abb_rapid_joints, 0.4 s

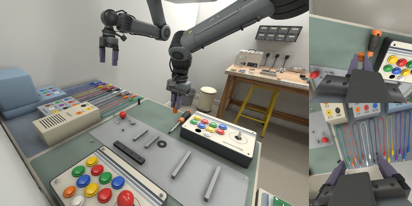R joints -31 -7 8 136 8 -95 -19, 275 -290 223, 17 0 -99, 0 -100 0, 94. L joints 56 27 -118 108 -55 -42 -15, 220 117 77, 0 0 -100, 0 100 0, 17. Torso joints 653. Base. Camera 750 375 400, -71 -51 -48, -60 80 4
T_ROB_R: MoveAbsJ [-31.2,-6.5,8.4,136.4,8.3,-95.1,-19.0], vmax, fine, tool0;
T_ROB_R: g_MoveTo 94.0;
T_ROB_L: MoveAbsJ [56.0,27.4,-117.6,108.5,-55.3,-41.8,-14.8], vmax, fine, tool0;
T_ROB_L: g_MoveTo 17.4;
Set_torso [652.8];
Set_base [0.0,0.0,0.0];

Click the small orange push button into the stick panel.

T_ROB_R: MoveAbsJ [-31.2,-6.4,8.4,136.4,8.3,-95.1,-18.9], vmax, fine, tool0;
T_ROB_L: MoveAbsJ [65.0,44.5,-119.4,114.1,-51.1,-34.2,-28.1], vmax, fine, tool0;
T_ROB_L: g_MoveTo 0.4;
